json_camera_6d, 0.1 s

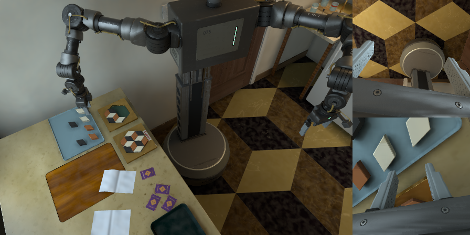R -486 -46 1371, 3 60 80, -11 -79 60, 44. L 600 48 1079, 2 60 80, -94 29 -19, 110. Base. Camera 1108, -2 -60 -80
{"right": {"position": [-0.486, -0.046, 1.371], "rotation": [-0.993, 0.109, -0.041, -0.112, -0.792, 0.600], "gripper": 0.044}, "left": {"position": [0.600, 0.048, 1.079], "rotation": [0.343, 0.746, -0.571, -0.939, 0.285, -0.191], "gripper": 0.110}, "base": [0.000, 0.000, 0.000]}

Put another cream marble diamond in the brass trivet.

{"right": {"position": [-0.529, -0.052, 1.381], "rotation": [-0.992, 0.116, -0.058, -0.127, -0.790, 0.599], "gripper": 0.043}, "left": {"position": [0.599, 0.048, 1.079], "rotation": [0.343, 0.746, -0.572, -0.939, 0.286, -0.191], "gripper": 0.110}, "base": [0.000, 0.000, 0.000]}
